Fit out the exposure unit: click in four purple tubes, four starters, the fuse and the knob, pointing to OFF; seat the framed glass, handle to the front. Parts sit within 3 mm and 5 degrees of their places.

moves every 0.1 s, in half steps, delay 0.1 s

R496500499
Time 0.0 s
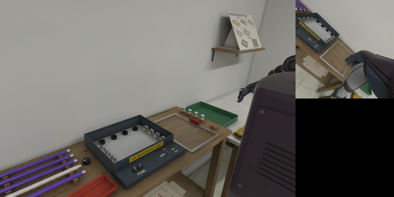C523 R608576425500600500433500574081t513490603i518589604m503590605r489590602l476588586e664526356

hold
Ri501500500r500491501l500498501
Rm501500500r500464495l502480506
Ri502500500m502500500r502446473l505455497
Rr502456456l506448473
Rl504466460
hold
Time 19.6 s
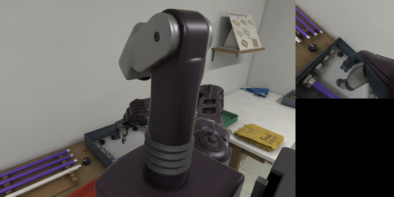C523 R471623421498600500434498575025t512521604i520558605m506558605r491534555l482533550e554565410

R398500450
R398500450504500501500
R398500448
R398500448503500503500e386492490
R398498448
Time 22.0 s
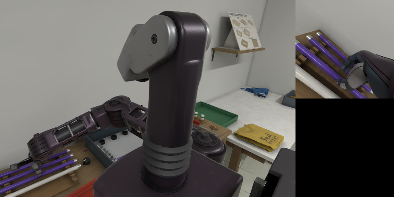C523 R403639389494600506434492575025t512521604i520558605m506558605r491534555l482533550e482574392

hold
R501498498
R501500498
R501510498
R502520499
R502522499
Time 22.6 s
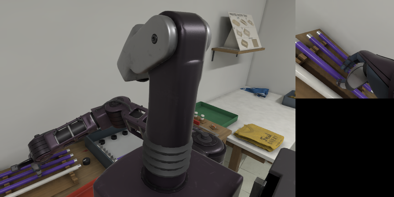C523 R404640389494600506434492575025t512521604i520558605m506558605r491534555l482533550e482575392

R501518498
R499510498
hold
hold
Rt500505500i500496500m500496500
hold
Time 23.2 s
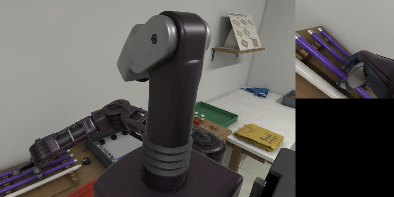C523 R403644389494600506434492575024t512521604i520558605m506558605r491534555l482533550e482578392

Rt500505500i500496500m500496500
Rt500505500i500496500m500495500
Rt500501500i500496500
Rt500499500i500496500m500496500
Rt501510497i499497499m499497499r500500499
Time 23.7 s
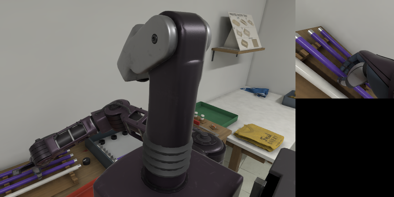C523 R404644389494600506434492575014t512525605i520551605m506552605r491534555l482533550e482578392

Rt503521492i499493497m499494496r500500498l500500498
R501496498t504529488i498490496m499491495
R501478498t503526489i498489496m500490495r500500497l501500498
R502456499i498488495m500488494l501500498
R512430503i498487495r500500498
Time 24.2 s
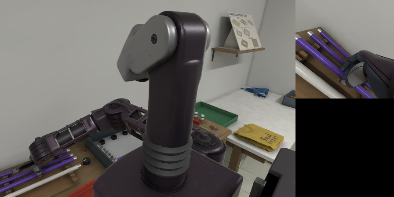C523 R404641389494600506434492575010t512529604i519552605m505552605r492534553l482533548e482577392

R525416513r500500498l500500498e530442525
R550426529r500500498l500500498e550440537
R575448544499500498500
R591474553t503524489r500500498l500501498
R594490556497500497500
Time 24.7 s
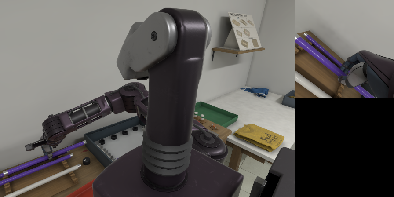C523 R416624397495600506434492575010t512529604i519551605m506552605r492533550l482533545e492565400

R594498556e596490542
R596498557499500498500m498488495r500501499l500501499
R597500555499500498500
R597498555497500497500
R598500557e604500513
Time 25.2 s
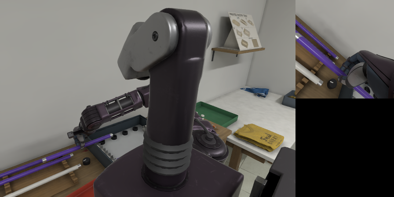C523 R441624412496600504434495575010t512529604i519552605m505552605r492534548l482535543e518563411

R596500557499500498500r500501499e607496506
R595498554499500498500
R595498554
R596498557497500497500
R594500556
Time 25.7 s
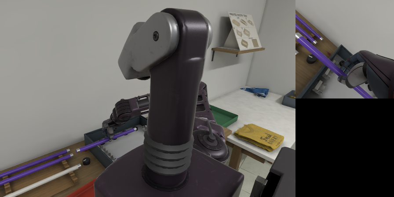C523 R466624427498600502434497575010t512529604i519552605m505551605r492535547l482535543e546564412

R592500556499498496500
R587504552499498496500
R573522542499500498500
R554542530t502523490m500488494r499501499
R529548516
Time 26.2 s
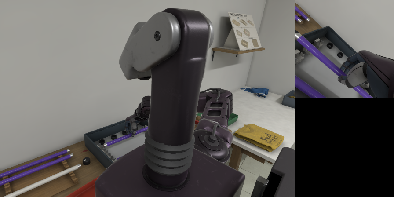C523 R489627440500600500433500574010t512529604i519552605m505551605r492535547l482535543e567569406

R510542507
R502524501
hold
hold
hold
hold
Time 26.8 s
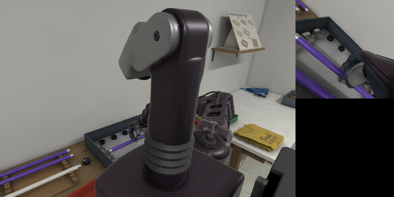C523 R491634442500600500433500574010t512529604i519552605m505552605r491536547l482535543e569571405

hold
R497498497
hold
hold
R499500498
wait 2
R501506496
R504514495e498498499
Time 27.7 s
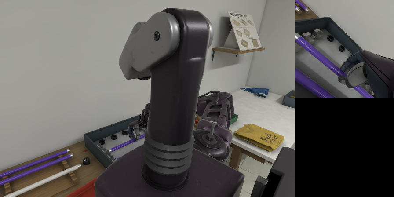C523 R491635442500600500433500574010t512529604i519552605m505552605r491536547l482535543e568571406

R501520496
R499520498499500502500
R499522498
R501518498
R501510498
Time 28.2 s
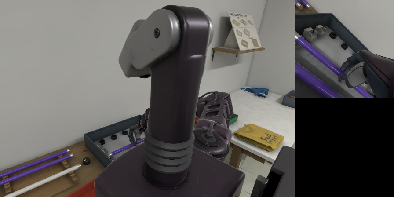C523 R491640442500600500433500574010t512529604i519552605m505552605r491536547l482535543e568571406

hold
hold
R498502499t501512496i500494498m499494497
R498500501t501500500i500499500m500499500
R498496501t500498500i500502500m500502500
R498490501t500497500i499504500m500504500
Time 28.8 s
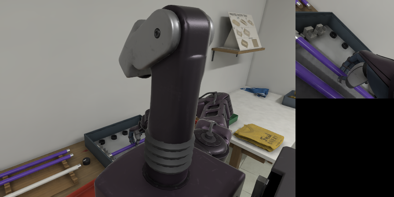C523 R491641442499600500433500574012t512528604i520552605m505552605r491536547l482535543e567572406

R498480501
R498474501i500501500m500502500
R500482500t500498500r500500501l500500501
Ri501500500r500498505l501498502
Rr500499504l500499504
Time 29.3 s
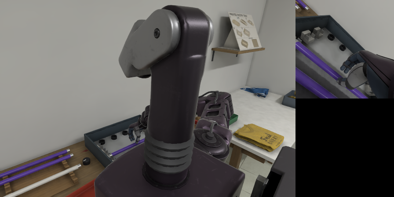C523 R491637443499600500433500574018t512525604i519555605m505555605r491536547l482535543e568571406

Rr501498504l500499503
Rt501502500i500499500m500499500r500499505l500500505
R499500498t501505500i500496500m500496500
R499502498
R501506496t500504500i500496500m500496500
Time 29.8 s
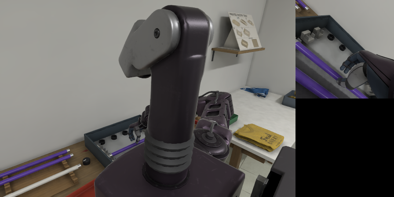C523 R491637443499600500433500574017t512525604i520554605m505554605r491533554l482533549e568571406

R501506496t500504500i500496500m500496500
R501508496i500496500m500496500
R501510498t501507498i500497499m500497499
R501514498t502518492i499491496m500492496r500501498l501500498
R501518498t501512496i499495498m500495498r500500497
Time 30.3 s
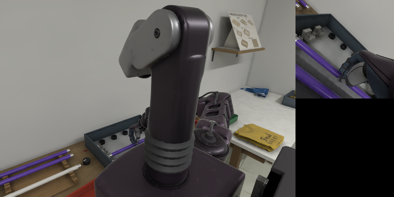C523 R491639442499600500433500574004t513531604i520548605m505548605r491533555l482533550e568572406

R501522498t500505499i500499500m500497499
R501526498t500504499r500501498l500500498
R500526500m499497499r500501499l500500499
R500526500
hold
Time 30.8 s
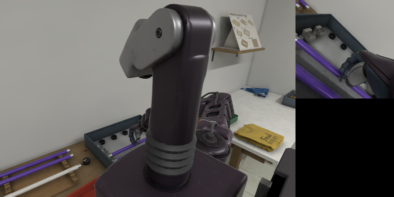C523 R491639442498600501433498574004t512531604i520548605m505549604r491534552l482533547e567572406

hold
R500516500t501504500m500498500
R500504500t500501500i500499500m500499500
R500496500t500498500i500502500m500502500
R500488500t500496500i500504500m500504500
R497466497t500493500i500508500m500508500
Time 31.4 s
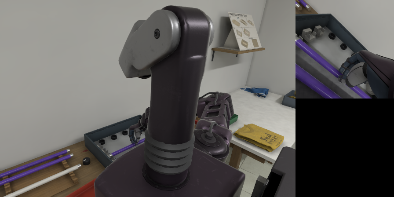C523 R491638442499600500433500574006t512530604i520548605m505550605r491534552l482533547e568572406

R488444492t500492500i500508500r500500502l500500501
R464432479m500505500
R438434468t500496501i500503501r500499502l500500501e463468514
R416456459502500501500m500501501r500500502l500500501
R403480454l500500501
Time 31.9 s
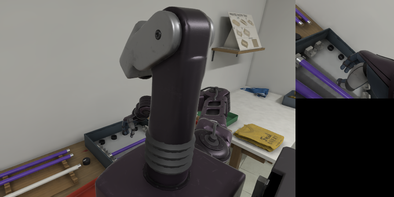C523 R482624438499600500433499574023t512522604i520557605m505557605r492534554l482533548e565568407

R398496450502500501500r500500501
R396498447503500503500l501500501
R398500448e399488513
R398500448501500502500e395488505
R398500450e392492498
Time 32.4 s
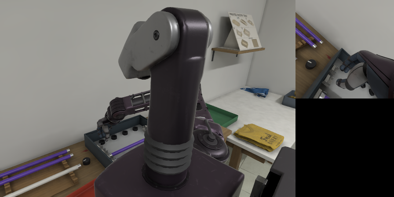C523 R453623424498600502433497575024t512521605i520557606m505558606r492534555l482533549e535562413

R400498451503500503500e396500491
R400498449i500501500e399498483
R400500449503502503500
R398498448
R398498448503500503500
